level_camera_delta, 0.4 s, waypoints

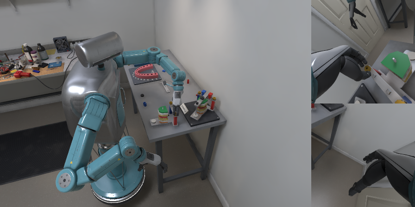R -50 851 515, -9 100 0, 99 9 5, 96, tips 15 -12 123, 21 106 124, 4 106 125. L 95 837 903, 0 100 0, 4 0 100, 25, tips 16 -26 124, 23 -67 125, 6 -67 125. Base. Camera 963, -2 65 76, 100 4 0

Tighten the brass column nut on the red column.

R500500500 L498509500499477500501t499501500i500500500m500499500 B500500500
